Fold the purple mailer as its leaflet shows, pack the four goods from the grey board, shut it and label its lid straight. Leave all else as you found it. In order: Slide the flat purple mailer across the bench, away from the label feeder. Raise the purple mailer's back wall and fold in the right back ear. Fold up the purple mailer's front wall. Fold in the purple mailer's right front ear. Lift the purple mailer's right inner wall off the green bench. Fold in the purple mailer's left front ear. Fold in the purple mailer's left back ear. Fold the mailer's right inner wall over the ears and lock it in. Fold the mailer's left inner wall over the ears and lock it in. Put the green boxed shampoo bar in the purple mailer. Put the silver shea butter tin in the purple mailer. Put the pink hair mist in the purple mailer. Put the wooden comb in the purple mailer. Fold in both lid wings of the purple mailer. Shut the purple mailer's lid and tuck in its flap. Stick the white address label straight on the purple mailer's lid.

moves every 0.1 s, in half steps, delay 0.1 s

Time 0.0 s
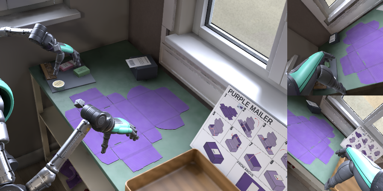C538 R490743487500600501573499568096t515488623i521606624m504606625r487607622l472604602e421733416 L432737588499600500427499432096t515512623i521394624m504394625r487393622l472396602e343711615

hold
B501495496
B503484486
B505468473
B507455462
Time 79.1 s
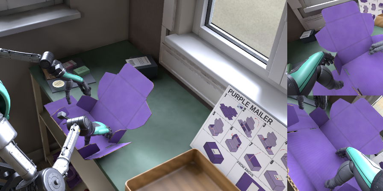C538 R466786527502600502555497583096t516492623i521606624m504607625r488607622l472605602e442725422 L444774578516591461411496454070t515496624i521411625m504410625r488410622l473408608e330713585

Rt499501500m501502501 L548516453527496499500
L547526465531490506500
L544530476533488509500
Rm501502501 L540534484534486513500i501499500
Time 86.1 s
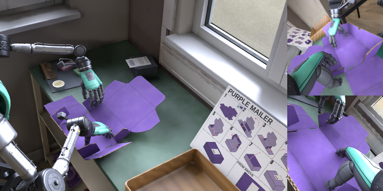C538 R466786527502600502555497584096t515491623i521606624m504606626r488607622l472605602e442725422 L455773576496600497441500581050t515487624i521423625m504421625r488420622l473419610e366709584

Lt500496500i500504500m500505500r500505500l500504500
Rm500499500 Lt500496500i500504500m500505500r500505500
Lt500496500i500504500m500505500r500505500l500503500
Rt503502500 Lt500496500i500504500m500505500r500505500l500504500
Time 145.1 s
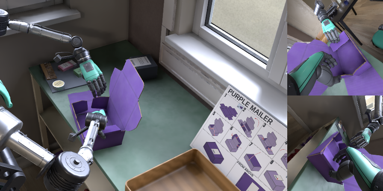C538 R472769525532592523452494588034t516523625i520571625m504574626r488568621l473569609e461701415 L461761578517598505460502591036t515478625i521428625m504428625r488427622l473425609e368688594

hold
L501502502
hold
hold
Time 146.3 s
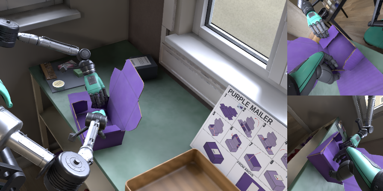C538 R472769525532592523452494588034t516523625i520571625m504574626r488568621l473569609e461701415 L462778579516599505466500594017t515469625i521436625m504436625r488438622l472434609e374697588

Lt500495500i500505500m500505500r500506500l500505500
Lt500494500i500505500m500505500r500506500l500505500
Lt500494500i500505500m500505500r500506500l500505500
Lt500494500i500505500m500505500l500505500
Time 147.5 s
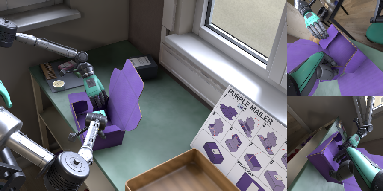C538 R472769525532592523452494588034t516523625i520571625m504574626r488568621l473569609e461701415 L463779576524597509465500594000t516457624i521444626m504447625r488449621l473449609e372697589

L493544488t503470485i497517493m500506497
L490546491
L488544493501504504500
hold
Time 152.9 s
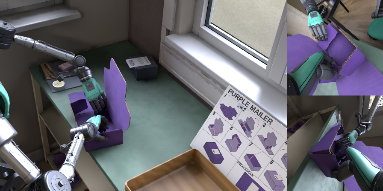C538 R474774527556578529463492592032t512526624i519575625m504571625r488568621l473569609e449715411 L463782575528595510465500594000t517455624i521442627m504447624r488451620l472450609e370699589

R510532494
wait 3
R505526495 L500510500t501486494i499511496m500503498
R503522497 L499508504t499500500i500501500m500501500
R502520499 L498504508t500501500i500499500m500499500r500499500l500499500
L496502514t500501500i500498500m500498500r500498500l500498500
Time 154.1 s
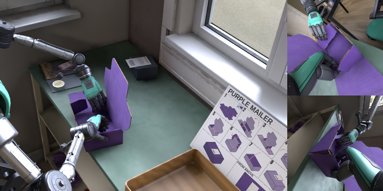C538 R474774527556578528463493593032t513526624i519575625m504571625r488568621l473569609e449715411 L462781578527596510465500594004t517460624i521438627m504443624r488446621l472446609e369699589

L494502513t498522500i500487499m500483501r500480500l501484501
L487502509499500502500t499515501r500487500l500486501
L472500497499500504500t499506501i500495500l500491500
L456498486497500505500r500498501l500494499
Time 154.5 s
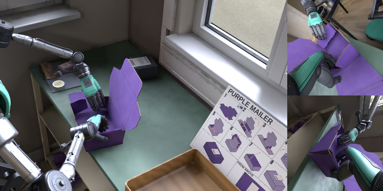C538 R474774527556578528463493593032t513526624i519575625m504571625r488568621l473569609e449715411 L459781581526596510465500594041t515481624i521425625m504425625r488425621l472426610e367698590

L447498482496500507500e456484524
L449498482496500507500l500499500
L470498488
hold
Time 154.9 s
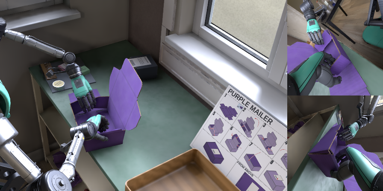C538 R474774527556578528463494593032t513526624i519575625m504571625r488568621l473569609e449715411 L449780577523597508465500594042t515481625i521424625m504425625r488424622l472422609e359696595

L500502500499502502500
hold
hold
R502502501500500500500
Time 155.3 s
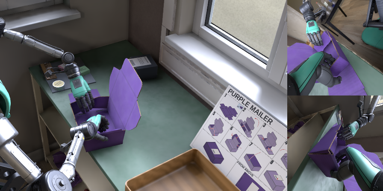C538 R474774527556578528463493593032t513526624i519575625m504571625r488568621l473569609e449715411 L448780577522597508466500594042t515481625i521424625m504425625r488424622l472422609e358695595

hold
R501504502
Rt501510498i500493499 L502500501
Rt501512497
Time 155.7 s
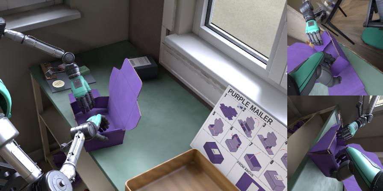C538 R474774527556578529463493593032t514525625i520574625m504571625r488568621l473569609e449715411 L448781577522597508466500594042t515481625i521424625m504425625r488424622l472422609e358695595

R500500500500500500500
Rt502514497i501491499m500499500
hold
Rt501514496i500489498m500498499
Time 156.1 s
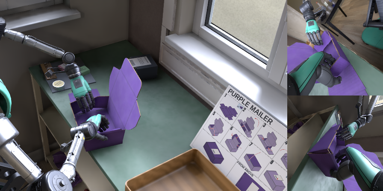C538 R474774527556578529463492593030t515527624i521574625m504571625r488568621l473569609e449715410 L449781577522597508466500594042t515481625i521424625m504425625r488424622l472422609e358696595

Rt501515496i500487498r500499500l500499500
Rt501516496m500498500 Lt500497500i500501500m500502500r500502500l500501500
Rt501517495i500486497 L501500502t500494500i500505500m500505500r500505500l500505500
Rt501518495i500485497m500498500 L505498503501498498500r500506500
Rt501519494i500484497r500499500 L505498503t500495500i500505500m500505500r500506500l500505500
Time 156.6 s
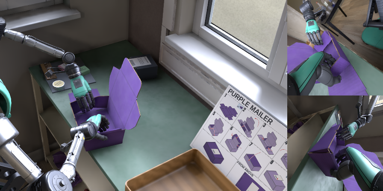C538 R474774527556578529463492593028t515529624i521575626m504568624r488567621l473569609e449715410 L449781577522597508466500594035t515478625i521427625m504428625r488428622l472425609e358696595

Rt502520493i500483496m500498499l500499500 Lt500495500i500505500m500505500r500506500l500505500
Rt502521493 Lt500495500i500505500m500505500r500506500l500505500
Rt502522492i500482496m500498499 Lt500495500i500505500m500505500r500506500l500505500
Rt502523492i500481496m500497499 Lt500495500i500505500m500505500r500506500l500505500
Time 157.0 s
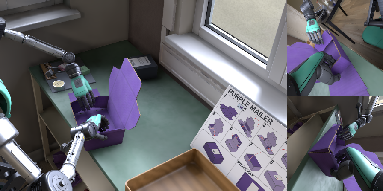C538 R474774527556578529463492593027t515529624i521574626m504567624r488566621l473568609e449715410 L449780577523597508465500594023t515472625i521434625m504434625r488435622l472431609e358696595

Lt500495500i500505500m500505500r500506500l500506500
Rt502525491i499480495 Lt500495500i500505500m500505500r500506500l500506500
Rt502526490i499479494 Lt500495500i500505500m500505500r500506500l500506500
R501506498498498499500 L505502497499500502500t500494500i500505500m500505500r500506500l500506500
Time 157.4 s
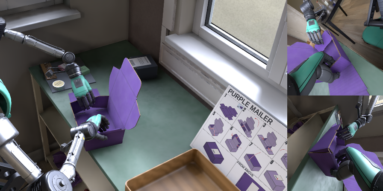C538 R474774527556578529463492593026t515529624i520574626m504567624r488566621l473568609e449715410 L449780577523597508465500594011t515466625i521440625m504440625r488443622l472438609e358696595

R503510495501494498500t502528489i500478494m501496499 L510506494498500506500t500494500i500505500m500505500r500506500l501506500
R504506493502492499500 L513508491498500506500t500494500i500505500m500505500l501506500
R503500495504490499500 L513510491498500506500t500495500i500506500m500506500
R505494495507490498500t502526490 L510512494498500506500t500494498i500502499m500501499r500502499l500504500
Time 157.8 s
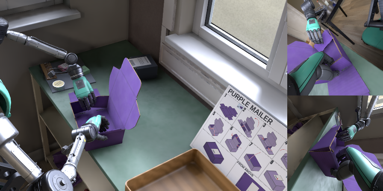C538 R474774526555577533459490591025t515531623i520574626m504568624r488566621l473568609e450713409 L451781576520598507465500594001t515461625i521446626m504446626r488449622l473446610e361696594

R505488497509492498500 L504512499t502481492i499507496m501503497
R502486499506494500500t500524491 L502512501t503470486i499511494m501506496
R500488500504494499500t500522492i500478495 L499514502t504468484i499514493m501509496
Rt500521493i500479495 L498514499t504471485
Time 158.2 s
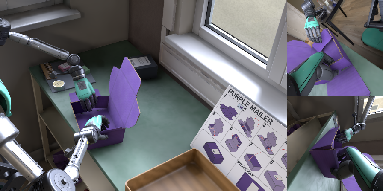C538 R475772526554574540455486588023t515533623i520574626m505567624r488566621l473568609e451710408 L452782575518598507465500594000t515458624i521447625m504445625r487451621l472449610e364697593

Rt500519493 L498514499m500510496
R500500500500498500500t499517494i500480495m500497499
Rt499516494i500481495
Rt499515495m500498499
Rt498514495i500482495
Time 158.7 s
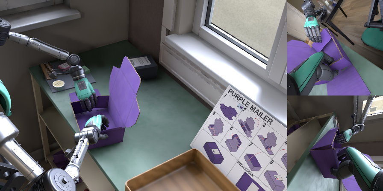C538 R475771526553574541454485587023t515533623i520574626m505567624r488566621l473568609e452709407 L452782575518598507465500594000t515458624i522447624m504445625r487451621l472449610e364697592

Rt498512497i500485497
Rt499505499i500494499m500499500
R499500504t500500499i500501500m500501500
R498502506t500499499i500502500m500502500r500501500l500501500
R498502506t500499499i500502500m500503500r500503500l500503500
Rt500499500i500502500m500503501r500504500l500504500
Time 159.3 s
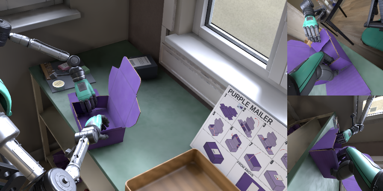C538 R475772526553574541453485587027t515529624i520576626m505567624r488566621l473568609e452709408 L452784575517598506465500594000t515458624i523447625m504445625r487451621l472449610e364698592

Rt500499500i500504500m500504501r500505500l500505500
Rt499499500i500504500m500502500r500503500
Lt505471486m501511495
hold
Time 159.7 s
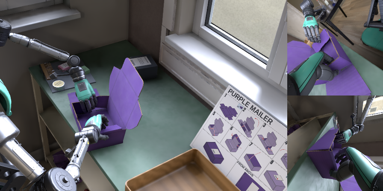C538 R475772527553574541453485587034t515526624i520580626m505571624r488571621l473573609e452709408 L452784575517598507465500594000t515458624i523447625m504445626r487451621l472449610e364698592

hold
Rt499501499i501501500
hold
R498498499
R495498497t500502500
Rt501500501i501498500m499501501
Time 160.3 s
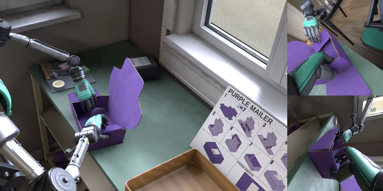C538 R474771527553574541453485587035t514526623i520581626m505571624r488571621l473574609e452709408 L452784575517598507465500594000t515458624i523447625m504445626r487451621l472449610e364698592

R498500499t501503500i501496499
Lm501511494
Rt500505499i500496500m500498500r500499500l500499500
Rt500506499 L500502500
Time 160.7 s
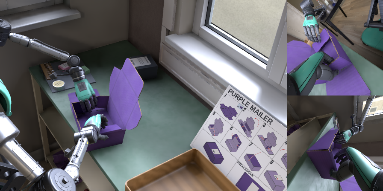C538 R474771526553574541453485587034t515526624i521579625m504572625r488571621l473574609e452709407 L452784575517598507465500594000t515458624i523447625m504445626r487451621l472449610e364698592

R500498500t500507499i500496500 L500506500
R500498500498500499500t501508499i500494500m500498500l500499500 L500508500
R502500501492500498500t501509498i500493499r500499500 L500510500
R501502502485500494500t501510498i500492499m500498500l500498500 L500510500
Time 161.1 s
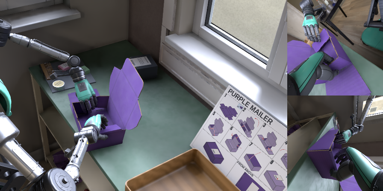C538 R474771526553574541453485587031t515528624i521579626m504570625r488570621l473573609e452709407 L452785575517598507465500594000t515458624i523447625m504445625r487451621l472449610e364698592

R499504504477500492500t500511497i500491498m500498499r500498500
R497508503473500491500t500512497i500490499m500498499
R499514504473500491500i501490499m500498500
R499518502475500491500t500510497i502492499m500499500 Lt506471485i497513494m500512493
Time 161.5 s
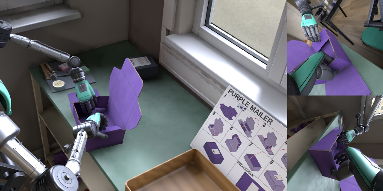C538 R474771527557576531453499588029t516528624i519578625m504567624r488569621l473571609e454709411 L452785575517598507465500594000t515458624i523447624m504445626r487451621l472449610e365699591

R501518498483500495500t500506499i502495500m500501501
R503520497
Rt499509497m500501500
Rt499512497i503494500m500499499r500499500l500498500
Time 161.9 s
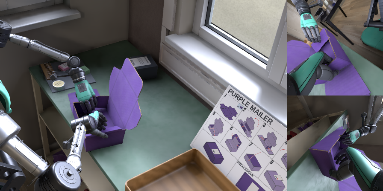C538 R474771527560576526452508588031t516526625i517577624m504567625r488568621l473571609e455710414 L452785575517598507465500594000t514458624i520447624m503445625r487451621l472449610e365699591

Rt500513497i503493500
Rt500514497i503492500
Rt500515496m500499500
hold
Rt500517495i503490499m500499500 L502502501500500500500
hold
Rt500519494i503489499m500498500 Li500512495m502513493
hold
Rt500521493i503488499 Lt505476489i500510496m502511494
Lt502491497i500504499m501504498
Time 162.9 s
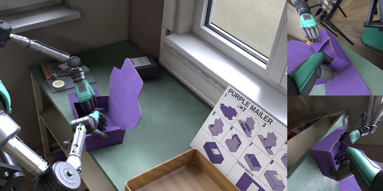C538 R474771527560576526452508588029t516527624i517578624m504564624r488567621l473569609e455710414 L452785575517598507466500594000t514458624i520447625m503445625r487451621l472449610e365699591

Rt501523493i503486499 Lt500501500i500499500m500499500
Rt501524492m501498499 Lt500501500i500499500r500498500l500498500
Rt501523492 L501502502t500501500i500498500m499498500r500497500l500497500
Rt501521493i503487498m500499499 Lt501501500i500498500m500498500r500496500l500497500
Rt500520494i503488499 Lt501506500i500495500m500495500r500494500l500494500
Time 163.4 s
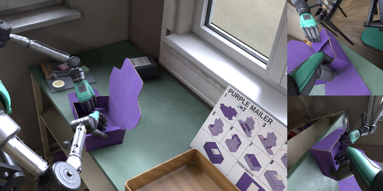C538 R474771527559576526452508587028t517528624i518578625m504564624r488567621l473569609e455710413 L452785575517598507465500594002t514461624i520445625m502443626r488449621l473447609e365699591

Rt500519494 Lt501512500i500489501m501491500r500485500l500487500
Lt501516500i501484501m501487500r500481500l499485500
Lt500515500i501484501m501487500r500486500l500483500
Rt500520494 Lt500510500i501491500r500490500l500487500
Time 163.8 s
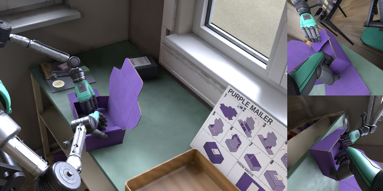C538 R474771527559576526452508588028t517528624i518578625m504564623r488567621l473569609e455709413 L452785575518598507465500594028t515474624i520431626m503431626r487432621l472433610e364699591

hold
hold
hold
hold
hold
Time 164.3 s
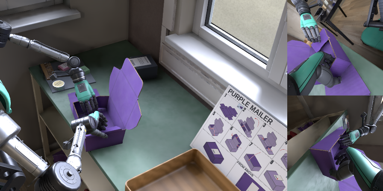C538 R474771527559576526452508588028t517528624i518578625m504564623r488567621l473569609e455709413 L452785575518598507465500594042t515482624i521425626m504425626r487425621l472422610e364699591

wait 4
L503500503
L517484515499500502500
L534464526497498503500
L552456529497498505500
L560462522498500508500
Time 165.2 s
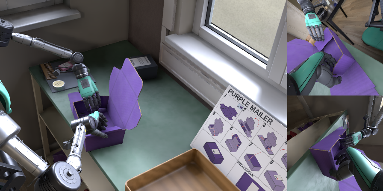C538 R474771527560576526452508588028t517528624i518578625m504564623r488567621l473569609e455709413 L456781579516599506465500594042t515482624i521425626m504425626r487425621l472422610e367698591

L544476512498500506500
hold
L503500503
hold
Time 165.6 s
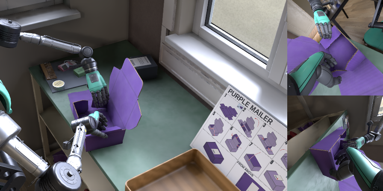C538 R474771527559576526452508588028t516528624i518578625m504564623r488567621l473569609e455709413 L463776580513599505464500593042t515482624i521425626m504425626r487425621l472422610e376696587

hold
hold
Lt500494500i500506500m500506500r500504500l500503500
hold
Rt500519494 Lt500494500i500506500m500506500r500504500l500504500
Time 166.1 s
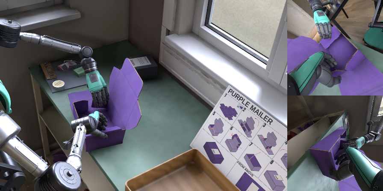C538 R474771527559576526452508588028t516528624i518578625m504564623r488567621l473569609e455709413 L463776581513599505464500593036t515479625i521428626m504428626r487427621l472424610e376696587

Lt500495500i500506500m500506500r500504500l500503500
Lt500496500i500506500m500506500r500504500l500504500
Lt500496500i500506500m500506500r500504500l500504500
Lt500495500i500506500m500506500r500504500l500505500
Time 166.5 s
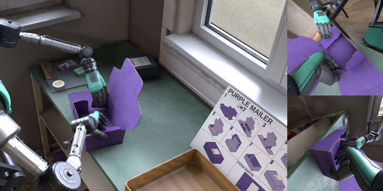C538 R474771527559576526452508588028t516528624i518578625m504564623r488567621l473569609e455709413 L463776581513599505464500593022t515473625i521436626m504436626r487432621l472428610e376696587

Lt500495500i500506500m500506500r500504500l500505500
Lt500496500i500506500m500506500r500504500l500506500
Lt500495500i500506500m500506500r500504500l500506500
Lt500495500i500507500m500506500r500504500l501507500
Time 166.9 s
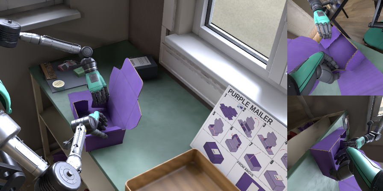C538 R474771527559576526452508588028t516528624i518578625m504564623r488567621l473569609e455709413 L463776581513599505464500593010t515468625i521443626m504443626r487437621l472435610e376696587

Lt500495499i500506499m500506499r500504500l501507500
Lt500495500r500504500l500507499
Lt500494498i500505498r500506500l500508499
Lt502479492i499512496m501506497r500510500l500508500
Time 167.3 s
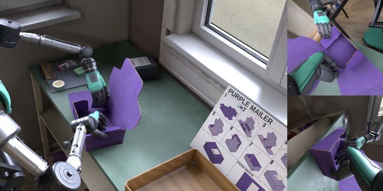C538 R474771527559576526452508588028t516528624i518578625m504564623r488567621l473569609e455709413 L463776581513599505464500593001t515464625i521449625m503448626r487442621l472444609e376696587

Lt504466482i498519491m501510494r500510500
Lt505462478i498523488m501513493l501502499
Lt505462478i497523488m502513493r501507497l502504498
Li497524488r502508496
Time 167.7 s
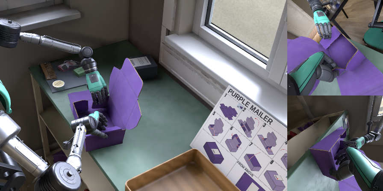C538 R474771527559576526452508588028t516528624i518578625m504564623r488567621l473569609e455710413 L463776580513599505465500594000t515461624i521450625m501449625r487449623l472449609e376696587

Ll501502499
Lr502506497
hold
hold
hold
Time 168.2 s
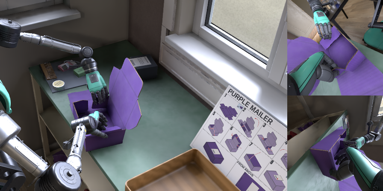C538 R474771527559576526452508588028t516528624i518578625m504564623r488567621l473569609e455710414 L463776580513599505465500594000t515461624i521450626m502449625r488449622l472449609e376696586

L501504504501498498500
L499506498503498495500
L495510495504498493500
L492512492502498492500
L492514492502500492500
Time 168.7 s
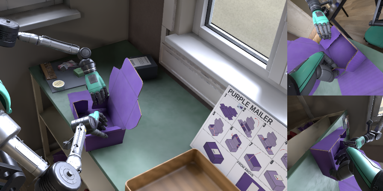C538 R474771527559576526452508588028t516528624i518578625m504564623r488567621l473569609e455710414 L463776579517598507464500593000t515461624i521450626m502450625r488450622l472450608e374696588

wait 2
R503518497
hold
R502514499498502501500t501517495m500501501l499501500 L493516496
R502506501511502505500t500509497i502490499m500503501r500502500l499502500 L491518495500500500500
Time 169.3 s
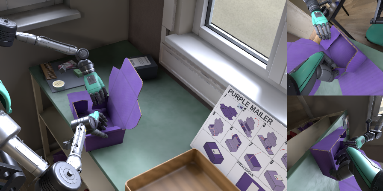C538 R474771527559576526452508587028t516528624i518578625m504564623r488567621l473569609e455710414 L463776579520598507464500593000t515461624i521450626m502450625r488451621l473451608e372697589

R502500501523502508500t499498499i502493500m500506501r500504500l500504500 L491522495501498498500
R500496500530500512500t499494500i502494500m500507501r500505500l500504500 L491526495
R500490500530500512500t499493501l500503500 L498522499i497525487r500502499
R502492499523500508500i502498501 L498520501
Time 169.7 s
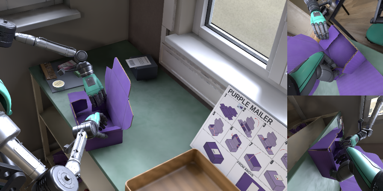C538 R474771527555575536453492588032t516524624i520573625m504569625r488571621l473573609e453710410 L462779578521597508463501593000t516461624i521450626m502451625r488452620l473451608e370698589

R502508499t499498500i502498500 L499520502
R505532503491500495500t500500499i501498500 L499518502
R507548506479500492500t500501500i501498500
R509550506475500491500i500498500
